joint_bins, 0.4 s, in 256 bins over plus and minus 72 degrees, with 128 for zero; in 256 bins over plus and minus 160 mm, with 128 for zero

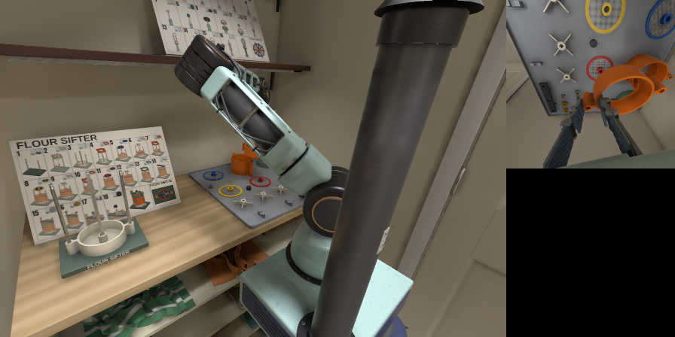R joints -33 52 -82 102 45 53 18, 503 -280 176, 9 -42 -90, 97 24 -2, 30. Torso joints 346. Base. Camera -167 374 499, 70 -59 -40, -63 -78 6

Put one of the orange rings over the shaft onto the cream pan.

97 109 110 154 121 122 104 0 128 128 128 128
